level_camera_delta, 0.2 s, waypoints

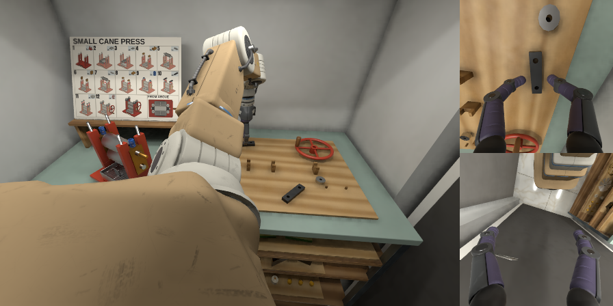R 348 180 -248, 0 100 0, -17 0 99, 126, tips 0 -74 146, 0 74 147. L 58 435 693, 0 100 0, -9 0 100, 36, tips 0 27 146, 0 -26 147. Base. Head 80 36. Camera 479, 0 59 81, 100 0 0

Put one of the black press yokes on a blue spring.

R500500500500500500500 L500520500500500500487t500493498i500510498 B500500500
